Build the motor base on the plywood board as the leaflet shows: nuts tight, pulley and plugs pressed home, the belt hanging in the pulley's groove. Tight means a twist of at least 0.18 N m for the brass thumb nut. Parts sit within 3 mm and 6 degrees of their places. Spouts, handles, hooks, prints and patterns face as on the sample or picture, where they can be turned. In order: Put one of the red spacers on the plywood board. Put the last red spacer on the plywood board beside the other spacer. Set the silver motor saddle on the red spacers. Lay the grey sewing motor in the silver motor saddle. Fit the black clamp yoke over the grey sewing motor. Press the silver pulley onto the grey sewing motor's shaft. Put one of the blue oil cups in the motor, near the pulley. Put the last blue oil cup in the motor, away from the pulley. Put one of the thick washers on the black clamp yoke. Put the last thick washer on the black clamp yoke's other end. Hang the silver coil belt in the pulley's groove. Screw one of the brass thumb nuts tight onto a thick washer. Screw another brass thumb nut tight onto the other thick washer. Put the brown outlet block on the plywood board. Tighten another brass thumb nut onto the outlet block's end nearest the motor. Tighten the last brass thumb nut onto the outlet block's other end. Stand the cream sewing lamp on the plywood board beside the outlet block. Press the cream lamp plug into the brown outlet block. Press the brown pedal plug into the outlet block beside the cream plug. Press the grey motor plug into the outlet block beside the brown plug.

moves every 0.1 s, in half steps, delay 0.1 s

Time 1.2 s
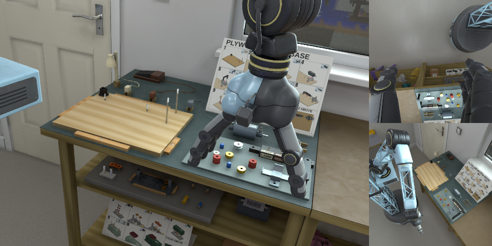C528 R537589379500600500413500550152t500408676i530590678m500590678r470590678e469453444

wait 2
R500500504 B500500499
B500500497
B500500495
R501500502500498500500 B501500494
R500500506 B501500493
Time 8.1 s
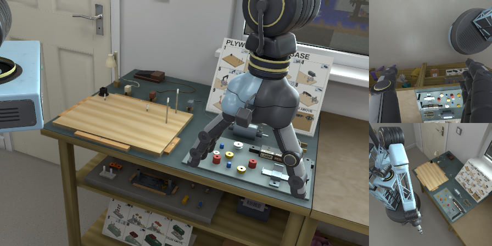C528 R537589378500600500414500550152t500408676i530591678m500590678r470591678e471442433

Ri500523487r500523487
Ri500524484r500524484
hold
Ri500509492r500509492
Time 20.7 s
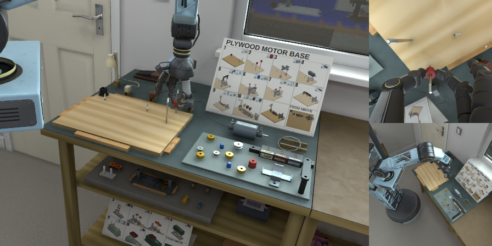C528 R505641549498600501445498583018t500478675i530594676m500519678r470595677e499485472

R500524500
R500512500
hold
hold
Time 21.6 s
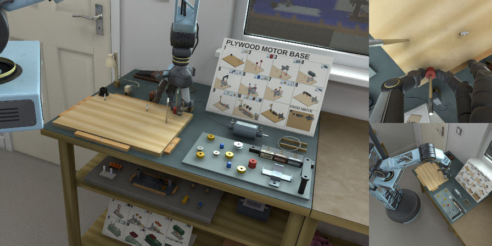C528 R505647549499600501444498583021t500477675i530594676m500521678r470595677e499488475

Rt500498500
Rt500494501i500502499m500505500r500502499
Rt500490501i500515492m500509500r500516492
Rt500489501i500520489m500510500r500520488
Rt500489501i500520488m500505500r500520486
R501502497t500490501i500516489m500501500r500515489
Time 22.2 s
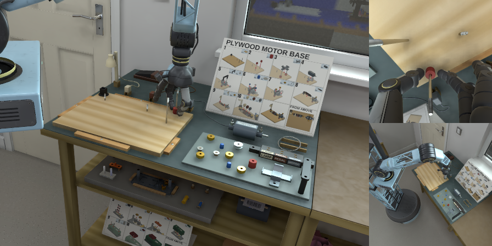C528 R505647549499600501444498583033t500472675i530607670m500529678r470608670e499488475

Ri500510492m500498500r500511492
Rt500494501i500505495r500506495
Ri500504496
Rt500497501i500504497
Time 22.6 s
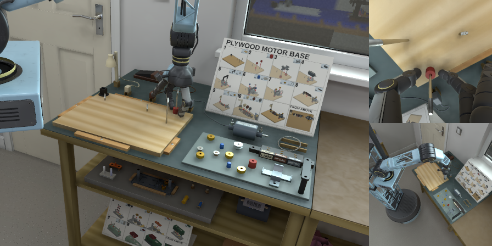C528 R505647549499600501444499583040t500466675i530622660m500529678r470623658e499488475

hold
Rt500498502i500503497
R501490497t500499502
R501472497
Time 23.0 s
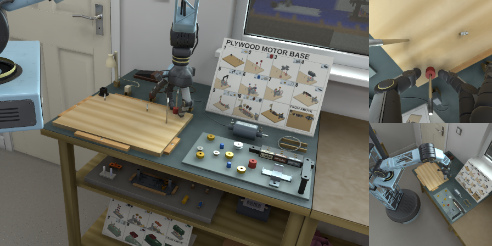C528 R505647549499600501444499583039t500466676i530624657m500528678r470624657e499488475

R500442500t500503500
R500416500t500505499e491452461
R501400497
R509396490
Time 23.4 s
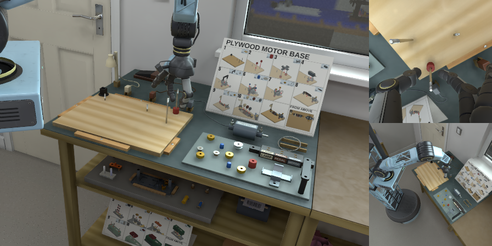C528 R505635549499600501444498583039t500466677i530624657m500528678r470624657e498481470

R523418471501502502500
R546460443499506503500
R564498423498508501500
R568518417498508501500
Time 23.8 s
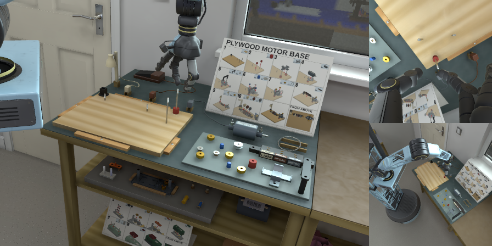C528 R510619542499600502446498584036t500469676i530624657m500528678r470624657e495471458

R566522417500508500500e524508443
R567524415500508500500e524512443
R567526415499506498500e522512448
R566526417497506499500
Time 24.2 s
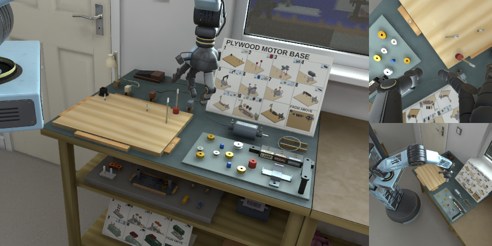C528 R525623524498600501451498587036t500469676i530624657m500528678r470624657e500472446

R566524417497508499500
R568524417499508498500
R568524417499508498500
R566524417500508500500
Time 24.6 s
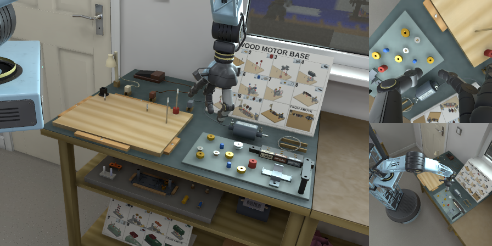C528 R539628506499600501456499590036t500469676i530624657m500528678r470624657e504475435

R566524417500508500500e521524444
R565524415499506498500e519526445
R564524418499506498500e517526450
R563524421499508498500e516526455
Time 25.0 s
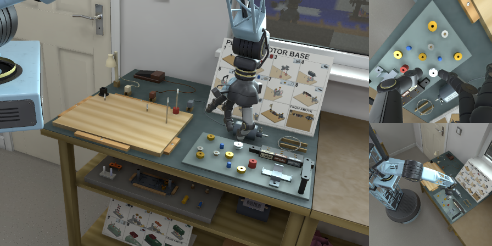C528 R554634488499600501460499592036t500469676i530624657m500528678r470624657e509480423

R555518433499506498500
R538514450499504498500
R524508473
R509504490
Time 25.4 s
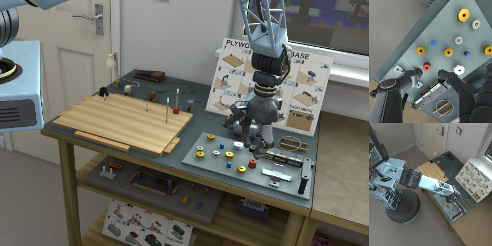C528 R565638474500600500465499594036t500469676i530624657m500528678r470624657e511485414

hold
hold
R500514500
R500530500
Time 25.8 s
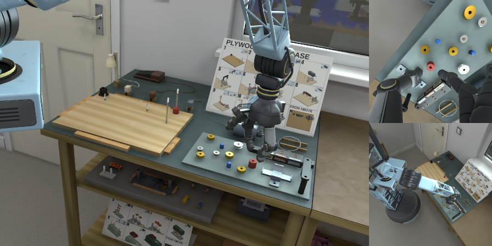C528 R566639473500600500465500594036t500469676i530624657m500528678r470624657e512486414

R500538500
R501534502
R498528501500500500500
R498520501
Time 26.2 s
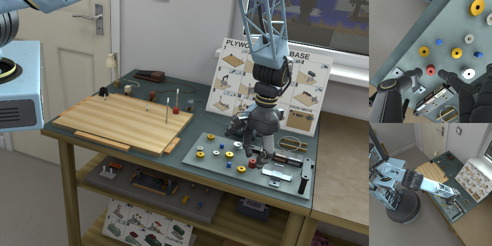C528 R566645473500600500465500594036t500469676i530624657m500528678r470624657e514490416

R500510500
hold
hold
hold
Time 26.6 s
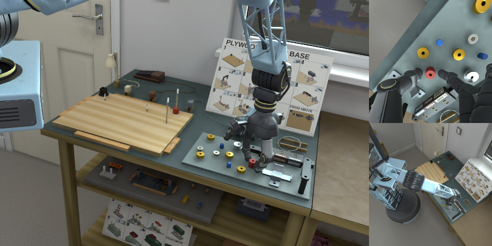C528 R566648473500600500465500594036t500469676i530624657m500528678r470624657e515492416

Rt500504500m500497500
Rt500505500m500495500
Rt500505500m500495500
Rt500505500m500495500
Rt500505500m500495500
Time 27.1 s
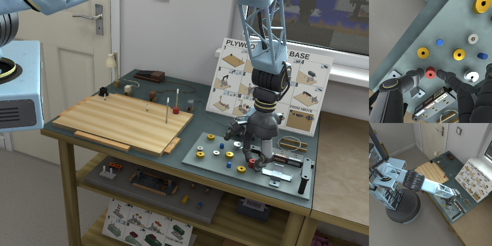C528 R566648473500600500465500594027t500474676i530624657m500524678r470624657e515492416

Rt500505500m500495500
Rt500505500m500495500
Rt500502499m500497499
Rt500506497i500496504m500490496r500496504
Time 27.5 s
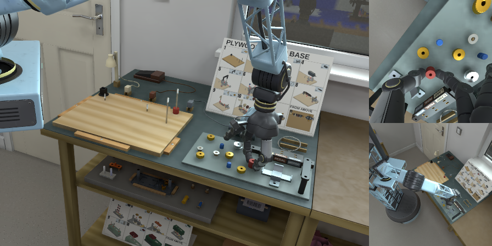C528 R566648473500600500465500594019t500478676i530624657m500520679r470624657e515492416

Rt500510496i500493506m500484493r500493506
R498490501t500511496i500493506m500483493r500493506
R498470501t500511496i500492506m500483493r500492506
R484456513i500492506r500492506
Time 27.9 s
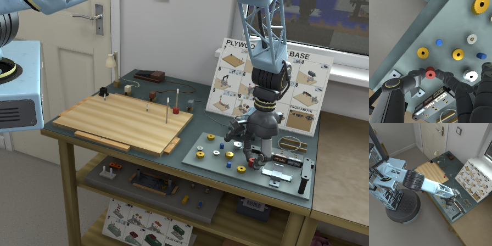C528 R566647473500600500465500594017t500479675i530618663m500519677r470618663e515491416

R459456532i500492506r500492506
R437460551500502500500i500492505r500492505e475456529
R425464560i500492505r500492505e474456536
R423466561e472458542
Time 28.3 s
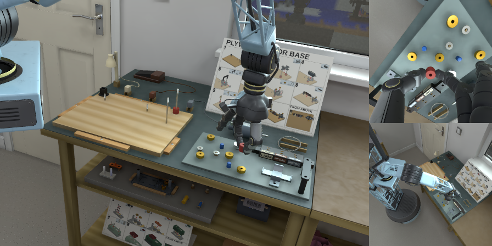C528 R554637482500600500466500594017t500479675i530606671m500519677r470606671e508480422

R424468563i500494504r500494503e472460544
R422468564
R421468562i500497501r500496502
R421470562i500500499r500495502
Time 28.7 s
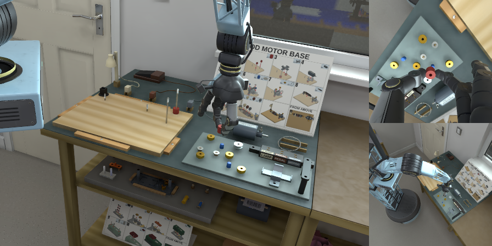C528 R539631494501600500466500594017t500479675i530601674m500519677r470601674e503473429

R421470562501502502500i500500499
R421468562i500497501r500496502
R423468561i500494503r500497501
R421468562
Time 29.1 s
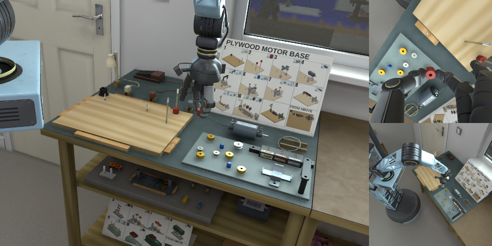C528 R522624508500600500467500594017t500479675i530599674m500519677r470596676e496465440

R422468564e467478537
R423468561e469480536
R428470557e469480536
R438476549e473484530
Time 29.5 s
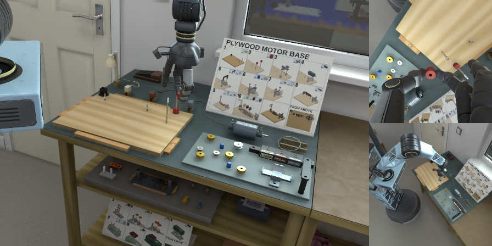C528 R506617521500600500467500594017t500479675i530595676m500519677r470594676e488459448

R454482536e480492521
R474488521501502502500e489496511
R490496508e497500503
R498500501500500500500e503502501
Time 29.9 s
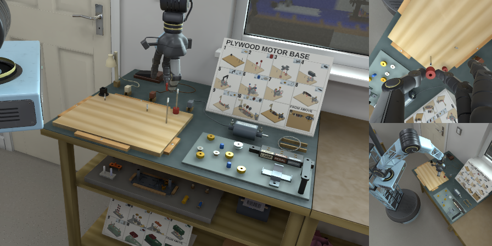C528 R498614528500600500467500595017t500479675i530595676m500519677r470594676e483456454

Re502502499
hold
R500508500501500502500
R500524500
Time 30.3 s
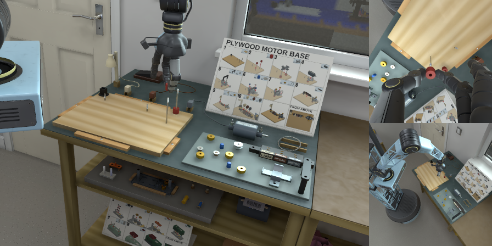C528 R497614528500600500467500594017t500479675i530595676m500519677r470594676e483457454

R499534498503500501500
R499530498503500501500
R499524498
R500522500
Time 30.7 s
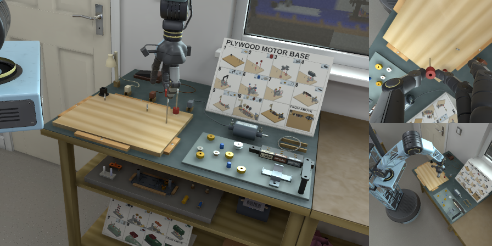C528 R497620528499600501467498595017t500479675i530595676m500519677r470594676e486460456

R500530500
R500546500
R500564500
R500576500
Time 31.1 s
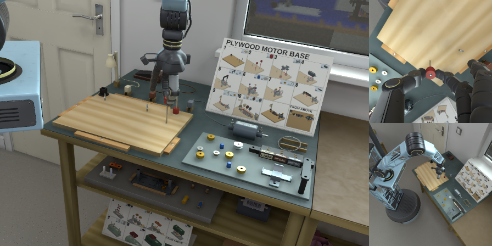C528 R497629528499600501467498595017t500479675i530595676m500519677r470594676e488464459

R500572500
R500562500
R500546500
R499530498
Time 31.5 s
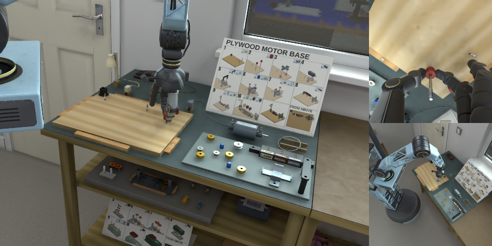C528 R497644528499600501467498595017t500479675i530595676m500519677r470594676e492473468

R500516500
hold
hold
Rt500508497m500487495
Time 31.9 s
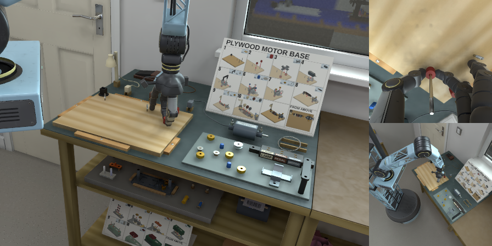C528 R497647528499600501467498595017t500479675i530595676m500519677r470594676e493476471

Rt500503499m500496499
Rt500499500m500501500
hold
Rt500499500
Rt500499500m500500499
Rt500497500m500502500
Rt500492500i500510495m500507500r500510495
Rt500490500i500517491m500508500r500517491
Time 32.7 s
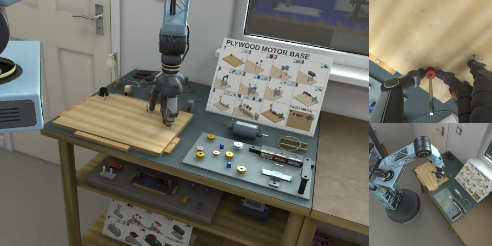C528 R497647528499600501467498594023t500476675i530595676m500522677r470594676e493476471

Rt500490500i500517490m500505500r500517491
Rt500493501i500515490r500516490
Rt500495501i500512491r500514490
Ri500510492r500511491
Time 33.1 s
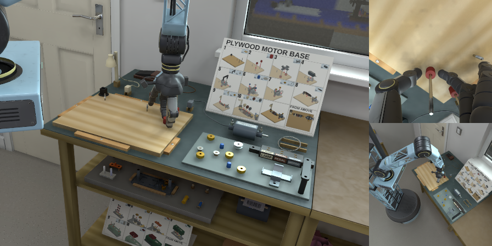C528 R497647528499600501467498595038t500467675i530616664m500528678r470615665e493476471

Rt500498501i500506494
Rr500503497
Rt500500501i500503497
Rr500501499
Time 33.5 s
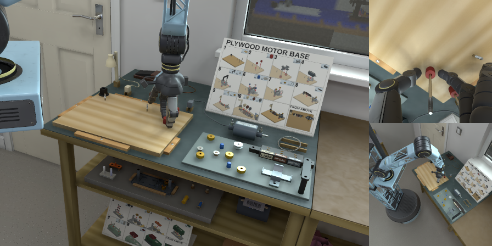C528 R497646528499600501467498595039t500466676i530620661m500528678r470624658e493476471

Rt500501500i500505496
R500498500t500499500i500505496m500502501
R500482500t500500499i500503497
R500460500t500501500
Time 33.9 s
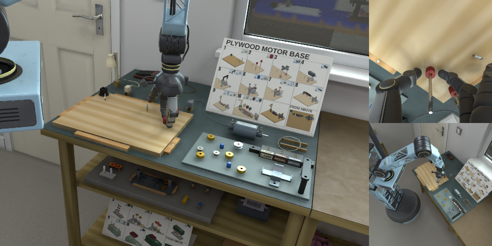C528 R497646528499600501467498595040t500466676i530624657m500529678r470624657e493476471

R501430497e492460454
R501410497i500503497
R505400496t500501500
R513404490498496501500
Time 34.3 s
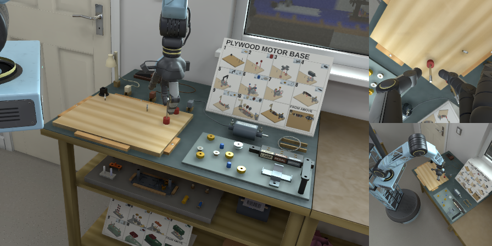C528 R498630527499600502467498594039t500467676i530622659m500530678r470624657e490467463

R541434473497488499500
R568472455495480498500
R583502445494476496500
R587518443494476496500
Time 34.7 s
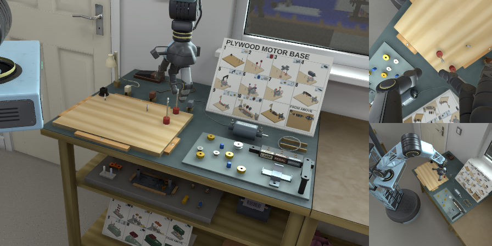C528 R508618521501600499457501590039t500467676i530622659m500530678r470625657e488460450

R587522443494476496500
R585522444495476493500e534528462
R585522444495476493500e531526464
R585522442495476493500e528526467
